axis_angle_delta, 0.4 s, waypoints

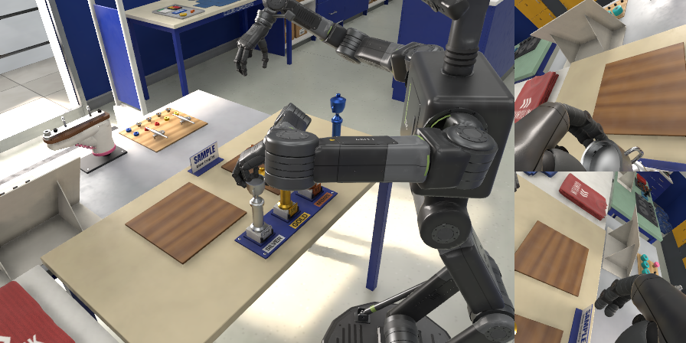R 519 -398 376, 1 0 -100, 71 71 0, 69, tips 15 5 124, 23 89 126, 7 88 126, -10 40 66, -21 39 60. L 458 9 211, 0 0 -100, -100 -8 0, 46, tips 16 -15 124, 23 -77 125, 5 -77 125, -10 -40 60, -21 -40 54. Base. Camera 259 957 926, 16 -80 -58, -99 -16 -6

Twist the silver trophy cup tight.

right position: 0.0 0.0 0.0; gripper: 6.9; thumb: 0.0 -0.1 -0.1; index: 0.0 0.0 0.0; middle: 0.0 0.0 0.0; ring: 0.0 0.0 0.0; little: 0.0 0.0 0.0
left position: 0.0 0.1 -0.1; rotation: -0.01 -0.01 -1.00 22.2; gripper: 3.2; thumb: -0.1 -2.2 -0.4; index: -0.1 1.1 -0.2; middle: 0.0 1.2 -0.3; ring: -0.1 -0.2 -0.4; little: 0.0 -0.1 -0.3
base: 0.0 0.0 0.0
